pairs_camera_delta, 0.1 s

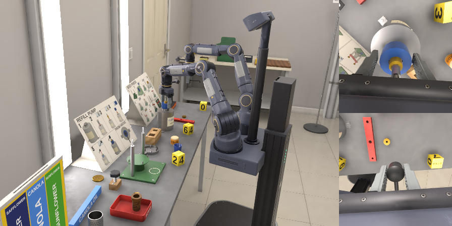R 133 -226 2361, -3 94 35, 24 -33 91, 31. L -24 -54 2182, -3 94 35, 52 31 -80, 66. Base. Camera 1667, 3 -93 -35

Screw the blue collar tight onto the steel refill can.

R: position x=+0 y=+0 z=+0 grip=-31 | L: position x=+1 y=+0 z=-1 grip=-40 | base forward=+0 left=+0 turn_left=+0.0
